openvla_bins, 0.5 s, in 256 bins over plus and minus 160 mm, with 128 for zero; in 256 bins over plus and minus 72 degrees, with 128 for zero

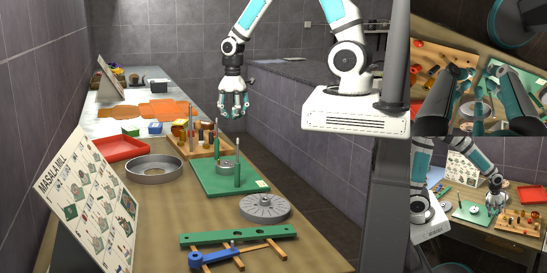R 103 -84 1468, 1 96 29, -32 27 -91, 31, tips 0 -23 147, 23 -7 147, 14 19 147, -14 19 146, -23 -8 147. Base. Camera 1375, -1 -95 -30

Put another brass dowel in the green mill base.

94 172 192 128 135 130 50 128 128 128 128 128 128 128 128 128 128 128 128 128 128 128 128 128 128
